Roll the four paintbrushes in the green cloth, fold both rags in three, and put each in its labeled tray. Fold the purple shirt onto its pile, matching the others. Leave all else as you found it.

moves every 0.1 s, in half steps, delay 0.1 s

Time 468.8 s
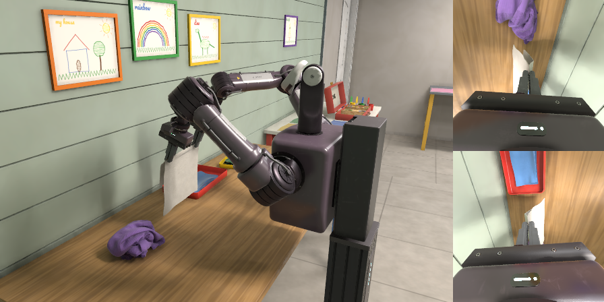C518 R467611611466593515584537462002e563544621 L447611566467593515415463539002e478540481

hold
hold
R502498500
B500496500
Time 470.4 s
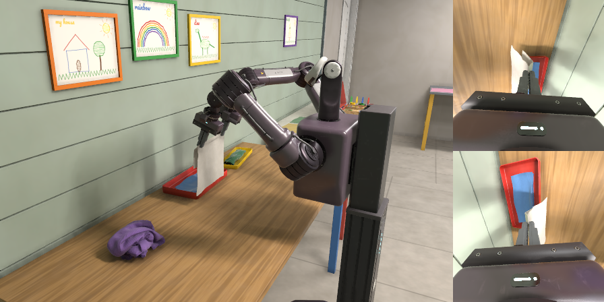C518 R495611657466593515584538461002e590544667 L474611613467593516416463539002e505540528

B500458499
B500467500
B500477500
B500487500
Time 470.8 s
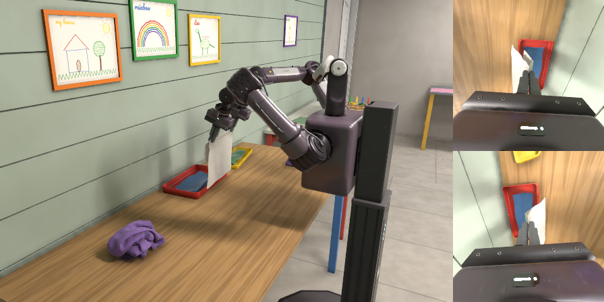C518 R505611675466593515584537461002e600544683 L484611630467593515416463539002e515540544

hold
hold
hold
hold
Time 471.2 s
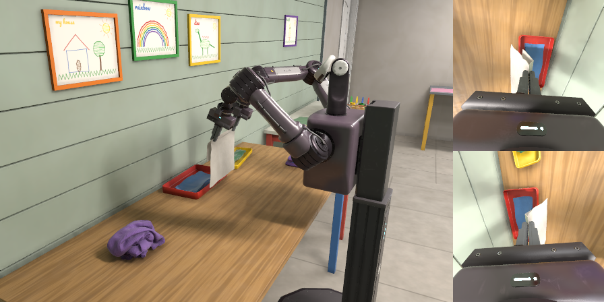C518 R506611676466593515584537461002e602544686 L485611632467593516416463539002e517540547

L504498502
hold
hold
hold
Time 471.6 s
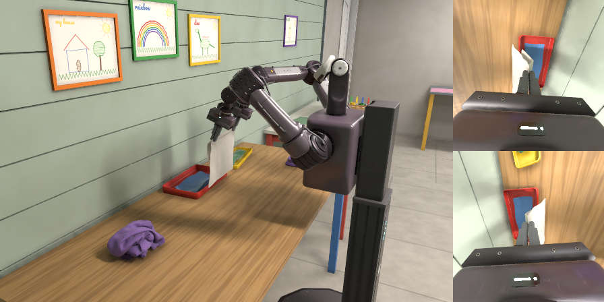C518 R506611677466593515584537461002e602544686 L485611632467593516416463539002e517540547

hold
L502498498
hold
hold
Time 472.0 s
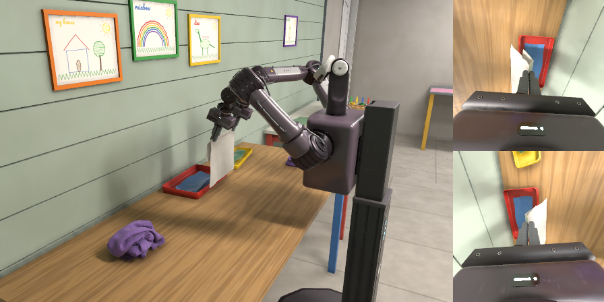C518 R506611677466593515584537461002e602544686 L485611632467593516416463539002e517540547

hold
hold
hold
hold
R498508500 L498510500
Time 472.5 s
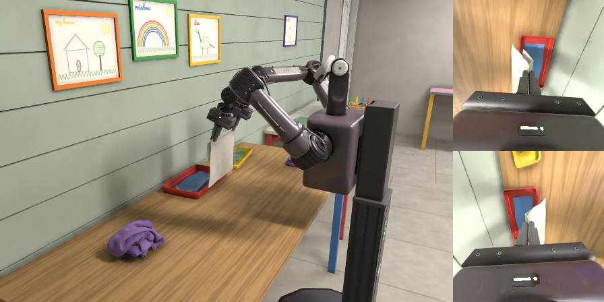C518 R506611677466593515584537461002e602544686 L485611632467593516416463539002e517540547

R492520500 L492520500
R486530503 L486530501
R482534503 L484536503
R480534505 L480536505500498502500
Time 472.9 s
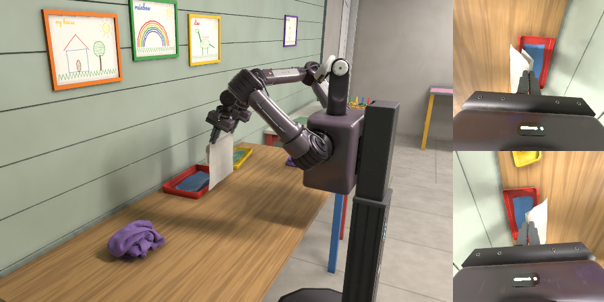C518 R504615677466593515584537461002e600546687 L484615633467593516416463539002e515542548

R476532507 L478532507
R474526509 L474524511
R470522511 L468520513502500502500
R466518513502500502500 L466516513
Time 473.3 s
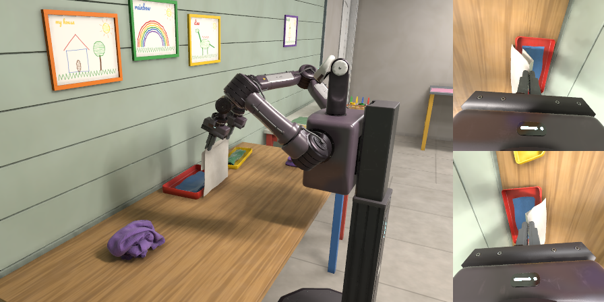C518 R499622679466593515584537461002e594549687 L478622635466593515415463539002e512546551

R465514515 L466514513
R465512515 L465512515e497512526
R465512515 L465514515e499512528
R467512515500500502500 L467512517
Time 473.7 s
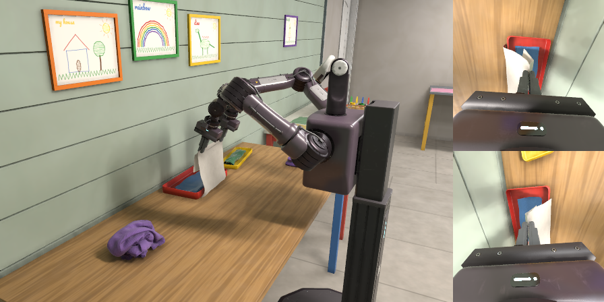C518 R490626682466593516584538461002e588552684 L470626638466593516416462538002e511548555

R467512517 L467512515502500502500
R467514515e467514481 L467512515
R465514515502500502500 L465514515
R467514515 L467516515500500504500
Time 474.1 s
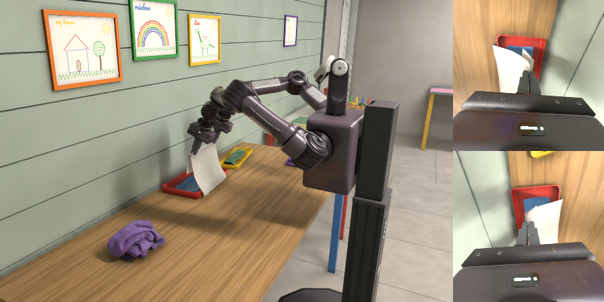C518 R482629686465592516584538461002e581555681 L462629642465592516416462538002e510552560

R467516515 L467518515
R469518515500500504500 L467518515
R469520515 L468518513502500502500e489538526
R469520515502500502500 L470518513
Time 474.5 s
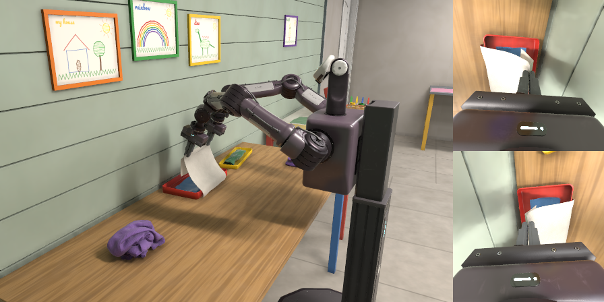C518 R474633690464592516584539462002e575560678 L454634646464592516416461538002e509556566

R466518513502498502500 L468520513
R468518513 L467518515502500504500
R471518515502500502500e461548475 L468518513e495542530
R472518513e461552473 L472516513e497544532
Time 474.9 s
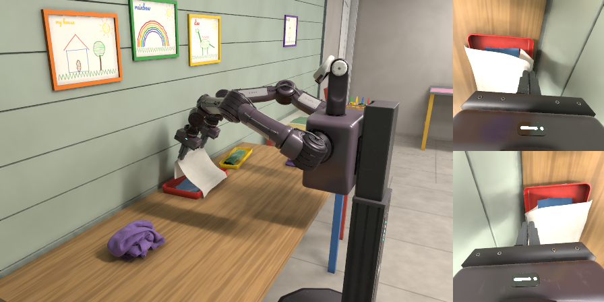C518 R466638693463591517583541463002e568566674 L446638649463591517417459538002e508563571

R474516511500502502500e465550467 L474516511
R480512509e469544465 L480512509502500502500
R488508506502500502500e475536471 L488508504
L496502500
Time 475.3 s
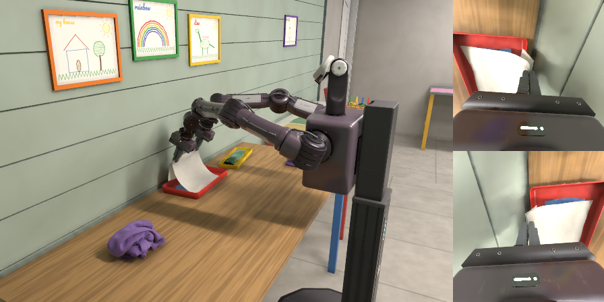C518 R460642696462591517583541462002e562575668 L440642652462591518417458538002e507569576

R504500500 L500498500500500502500
L502498498
hold
hold
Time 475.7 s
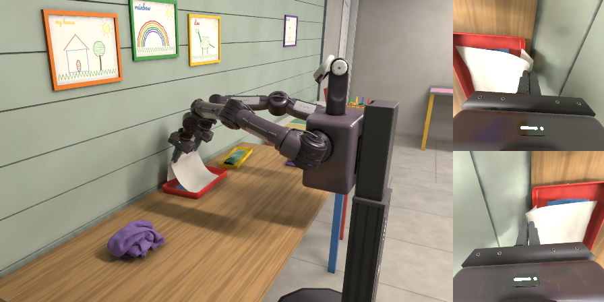C518 R459642696462591518583542463002e560577666 L439642652462591518418458538002e508570577

hold
R510498498
R512498498 L504498496
hold
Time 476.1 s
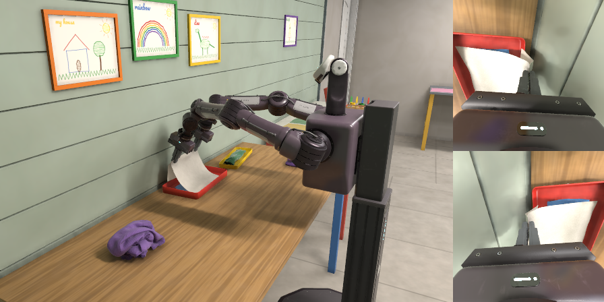C518 R459642696462591518583542463002e561576667 L439642652462591518418458538002e508570577

R508500498
L504500498
hold
hold
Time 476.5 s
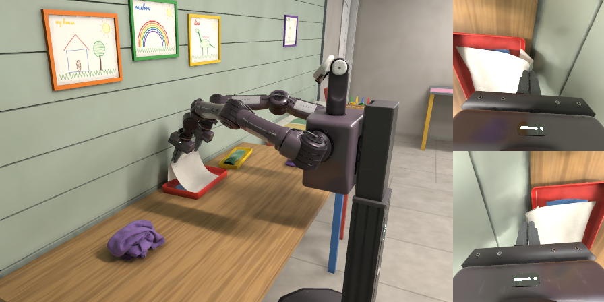C518 R459642696462591518583542463002e561576668 L439642652462591518418458537002e507570577

hold
hold
hold
hold
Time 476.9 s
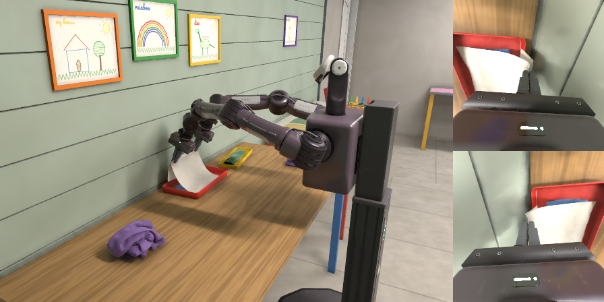C518 R459642696462591518583542463002e561576668 L439643652462591518418458538002e507570577

hold
hold
hold
hold
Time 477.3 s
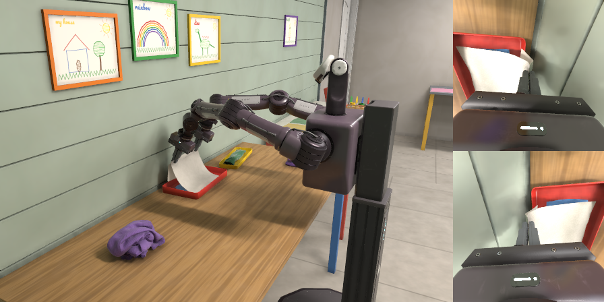C518 R459642696462591518583542463002e561576668 L439643652462591518418458538002e507570577

R498500504 L494496500
R492498506 L488496502
R498508500 L496508500
R510520496 L506522496
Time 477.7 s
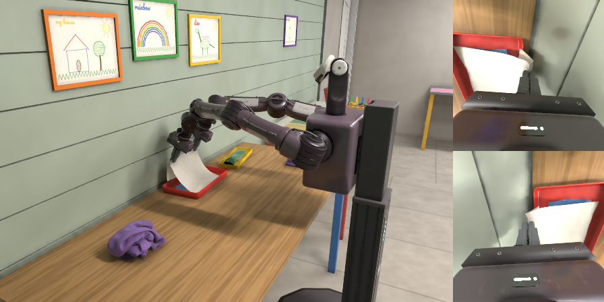C518 R457642697462591518583542463002e559578664 L437642653462591518417458538002e508571579

R520528493 L514526493
R524526491 L520526491
R526524489500500502500 L524524489
R528522487 L526522487500500502500
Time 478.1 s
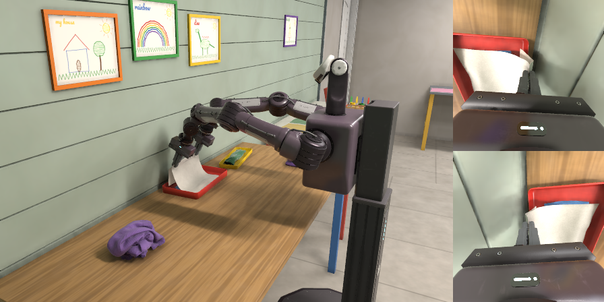C518 R460648696461591518582542463002e561578669 L440648652461591518418458537002e506572576

R530516487500500502500 L527514485502500504500
R532508487502500504500 L531508485502500504500
R533506485502500506500 L531506483502500504500
R533508485502500504500 L531508485502500504500
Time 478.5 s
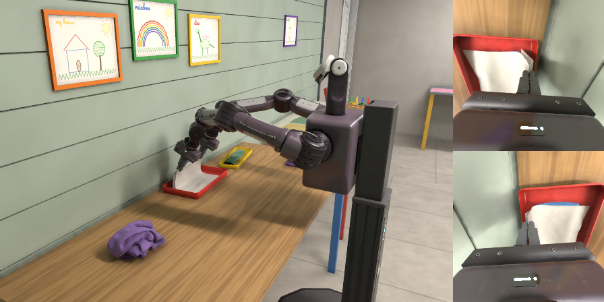C518 R466652693459589519581545463002e568575679 L446652649459589519419455537002e503571570

R531512485502500504500 L531512485502500504500
R529512485502500506500 L529514485502500504500
R530514487 L528516487502500506500
R528518489502500504500 L526516487502500506500
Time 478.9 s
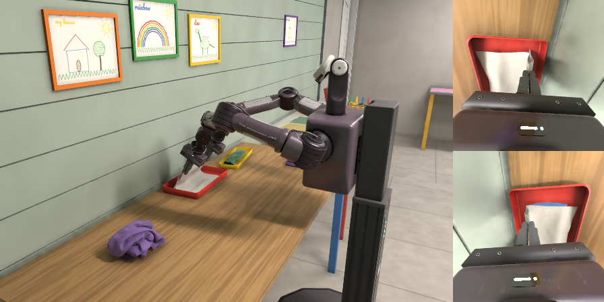C518 R473655690456587520579549464002e575574686 L452655646456588520420452536002e501570564

R526520489502500504500 L526520487502500504500
R524522489502500504500 L524522487502498504500
R522524489502500506500 L522524489502500506500
R522528491502500506500 L520526491502500506500
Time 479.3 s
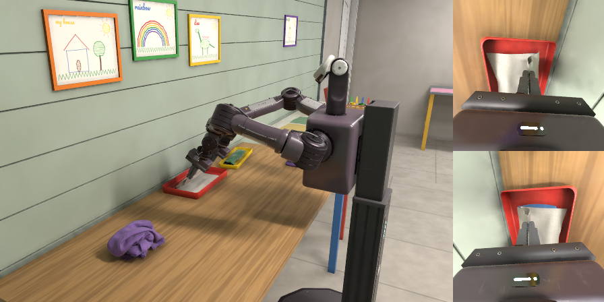C518 R478659688453586522578552464002e579575691 L457659644453586521422448535002e500571561

R520528491502500504500 L518528491502500506500
R516528491502500504500 L514528491502500506500
R512526494502500506500 L512526492502500504500
R510524496 L510524494502500504500
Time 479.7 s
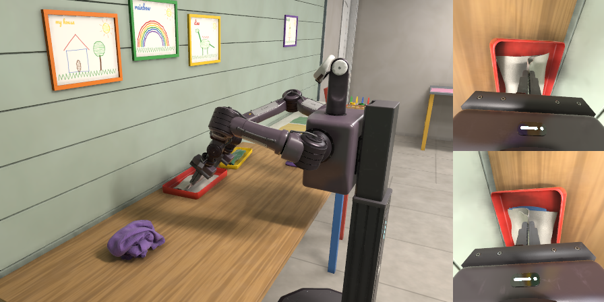C518 R481666686450583523576555465002e581578694 L461666642450583523424445534002e499573560

R508520498502500504500e496506498 L508520496502500504500
R506514498e496506498 L506514498
R504506498e496506498 L504508498
Re496506498
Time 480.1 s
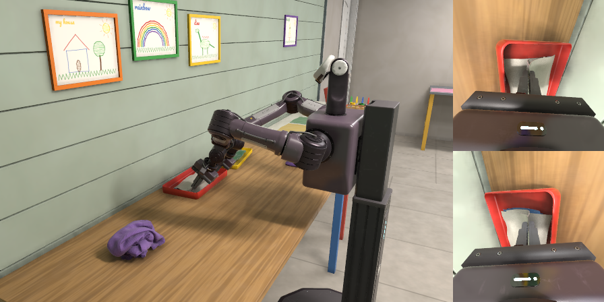C518 R482670686448582524574557466002e582580694 L462670642448582524425443534002e498576560

L502498498
hold
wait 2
R500498500
R498496500
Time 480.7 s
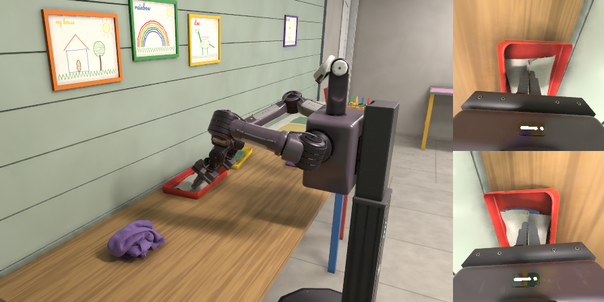C518 R482670686448582524574557466002e582580695 L462670642448582524425443534002e498576560

hold
R500498500
hold
hold
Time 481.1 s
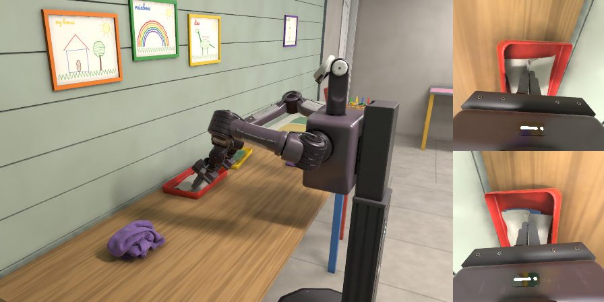C518 R482670686448582524574557466002e582580694 L462670642448582524425443534002e498576560

R508498496 L508498496
R514498491 L514498493
R518498491 L516498491
R516498493 L514498491e502496504
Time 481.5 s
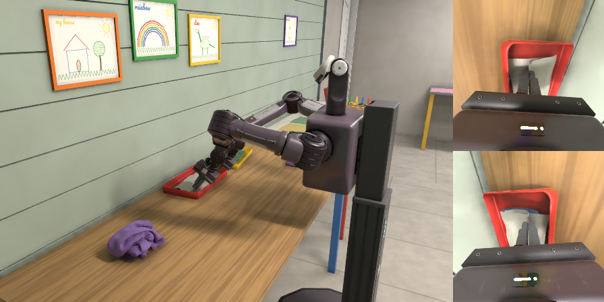C518 R484670685448582524575557466002e582580695 L464670641448582524425443534002e498576559

R510498496 L510498494
hold
hold
hold
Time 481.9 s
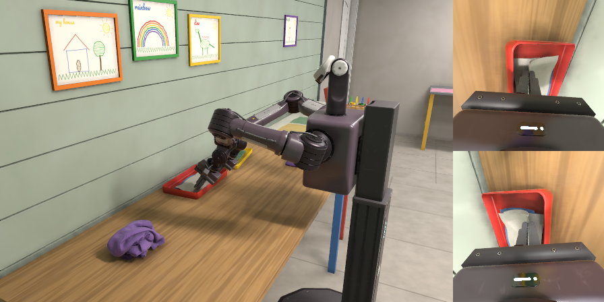C518 R485670685448582524574557466002e583580696 L465670640448582524425443534002e498575559

hold
hold
R502496498500500500511 L502496498500500502512
R504494498 L504494498
R504492498 L504494498
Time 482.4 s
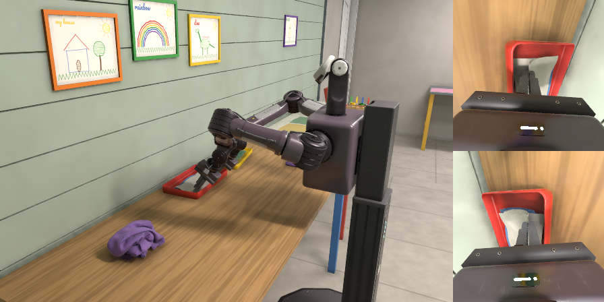C518 R485670685448582524575557466002e583580696 L465670640448582524425443534002e498575559

L504494498
R502496498
hold
hold
hold
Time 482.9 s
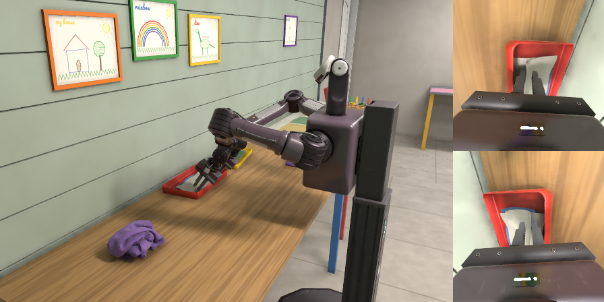C518 R485669685448582524575557466013e584579696 L466669640447582524426442534014e499574559

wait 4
L500498500
hold
hold
hold
R508486496 L508488496
R516474491 L516474491
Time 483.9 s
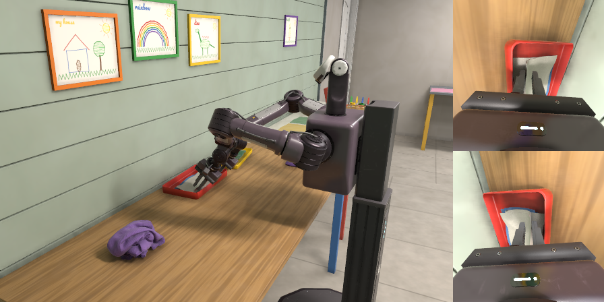C518 R485669685448582524575557466013e584579696 L465669640448582524426442534014e499574559

R524462489500500498500 L522462489500500496500
R526458487498500494500 L526456487498500492500
R528456487496500488500e508472496 L528456487494500488500
R528456487493500486500e506470494 L528458487493500486500
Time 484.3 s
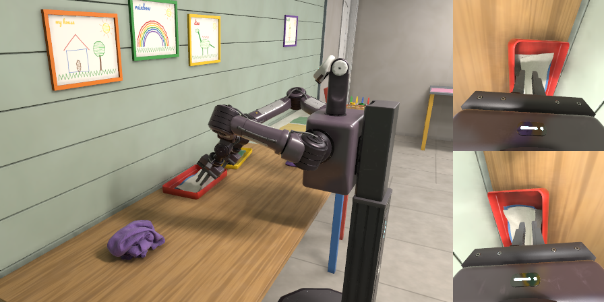C518 R490662683450583523576556466013e587575697 L470662638450583523424445534014e499570556

R526460487493500486500 L526460487493500486500
R524464489493500486500 L524464487494500488500
R520470491496500490500 L520470491496500490500
R514478493498500492500 L516478493496500492500
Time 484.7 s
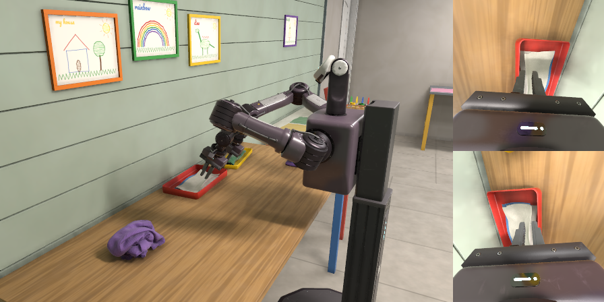C518 R495654680458589519581546463013e589570696 L475654636458589519419454537014e500566553

R508490494 L510488496
hold
R502498498
hold
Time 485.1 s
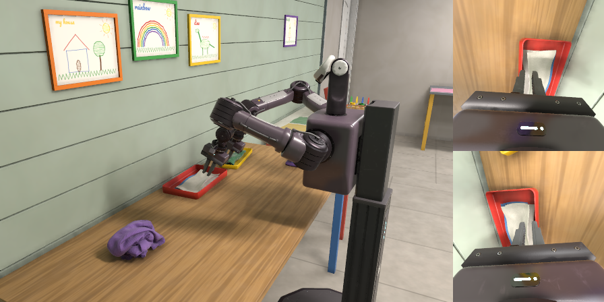C518 R497651679462591518583542463013e589568696 L477651635462591518418458538014e501564553

R502494498498500500536 L502494498500500500536
R503474486496504492500 L506474500496504492500e506488504
R505452474493508486500 L512452500493508486500e512478504
R505442468491510484500 L516442499491510484500e512476506
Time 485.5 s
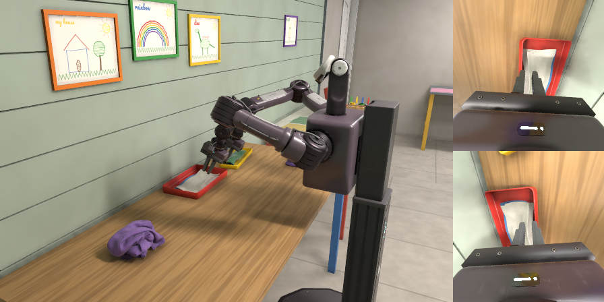C518 R497647678465592517583538460016e588567695 L478647636466592516417462540014e501563553

R507442466489512482500e470462457 L516442497491510482500e514476511
R507442466489512482500e472450445 L514442501491510482500e523466517
R507446470491510482500e476450443 L514448499491508484500e527466521
R505466482e485470463 L510466500494506490500
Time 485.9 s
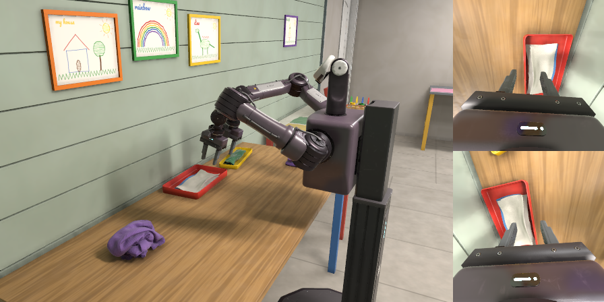C518 R498635670479597512584524451049e584558686 L481635636479597512416476549050e505556554

R502488494 L504488498498502496500
hold
hold
R504498498500500500500
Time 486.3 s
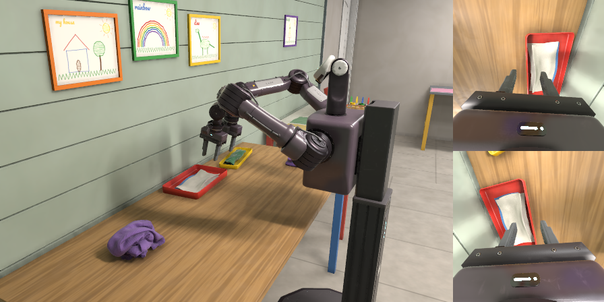C518 R498632669482598511584521449049e582554681 L481632636482598511416479550050e507553555

R504498498
B500502500
B500506500
B499513500
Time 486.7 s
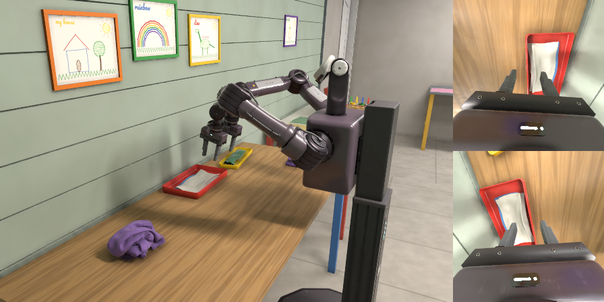C518 R498632669482598511584521449049e582554681 L481632635482598511416479550050e507553555

B499521500
B499528500
B498534500
B498540500
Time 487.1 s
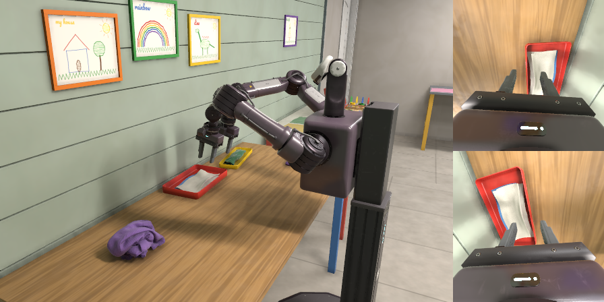C518 R493632660482598511584521449049e578554674 L476632626482598511416479550050e503553547

B498545500
B498550500
B497555500
B497559500
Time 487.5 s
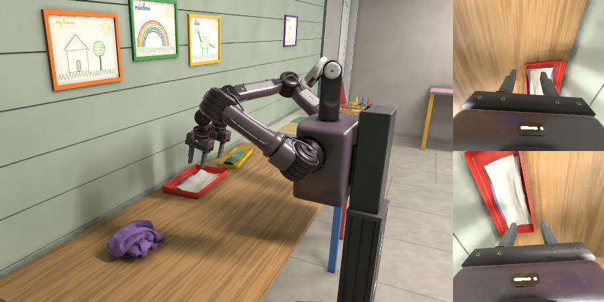C518 R484632642482598511584521449049e569554656 L466632608482598511416479550050e494553530

B497562501
B497564501
B497566500
B497568500
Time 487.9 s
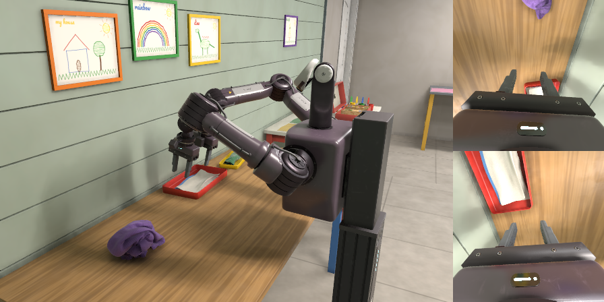C518 R470632617482598511584521450049e556554633 L453632583482598511416479550050e481553506

B497568500
B497568500
B497567500
B496565500
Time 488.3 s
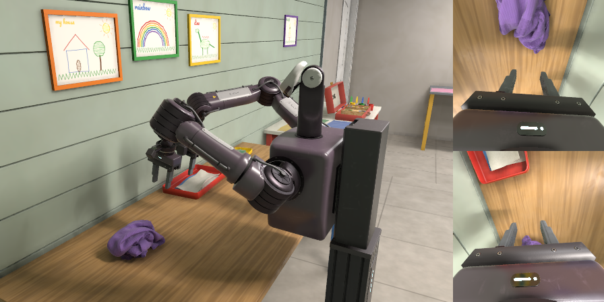C518 R456632590482598511584521450049e541554606 L438632557482598511416479550050e466553480

B497562500
B497559500
B497555500
B497550501
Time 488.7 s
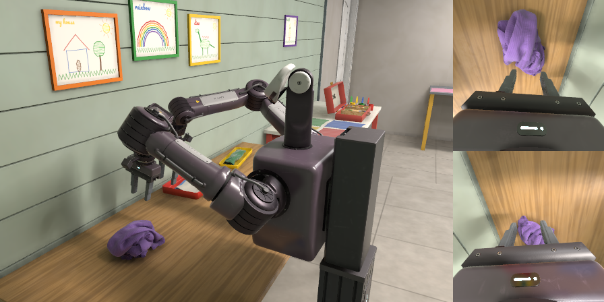C518 R443632566482598511584521450049e528554582 L426632533482598511416479550050e453553455

L504498502 B498545501
B499540500
B499534499
B499527500
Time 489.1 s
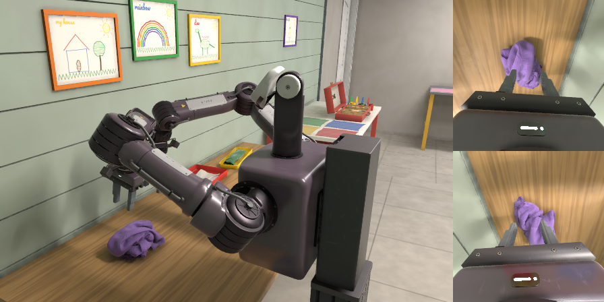C518 R433632549482598511584521450049e518554564 L416632516482598511416479550050e443553437

B499521500
B499514500
B499507500
hold
